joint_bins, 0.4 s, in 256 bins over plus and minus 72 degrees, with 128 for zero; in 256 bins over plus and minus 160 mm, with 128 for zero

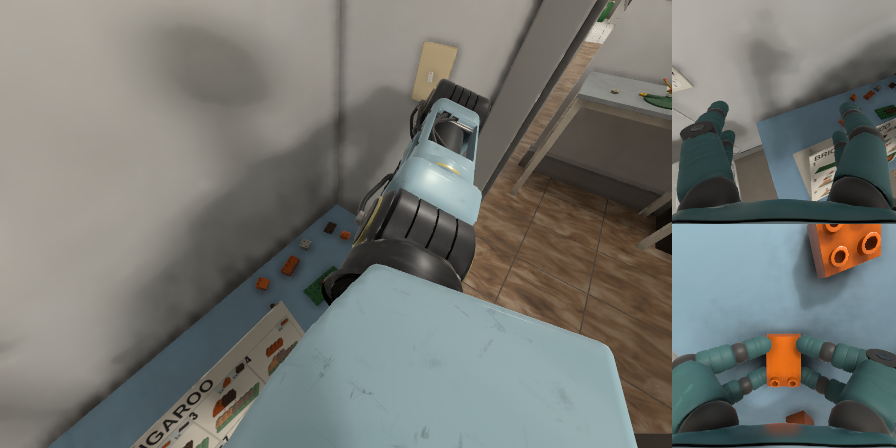R joints 17 98 -92 98 87 -15 -55, 146 -538 -2, 0 0 -100, 54 84 0, 20, tips 19 -18 107, 19 18 107, -19 20 109, -19 -21 109. L joints 12 37 25 141 -104 97 -93, 423 237 438, 63 -52 -58, -63 -78 1, 112, tips 19 66 131, 19 -66 131, -19 -66 131, -19 66 131. Torso joints 757. Base. Head -67 50. Camera 82 -72 713, 25 -59 -76, -92 -39 0

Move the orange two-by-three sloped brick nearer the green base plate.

130 137 132 141 117 122 149 12 128 128 128 128 128 128 128 128 128 128 128 128 128 128 128 128 128 128 128 255 128 128 128 128 128 128 128 128 128 128 128 128 128 128 128 128 128 128
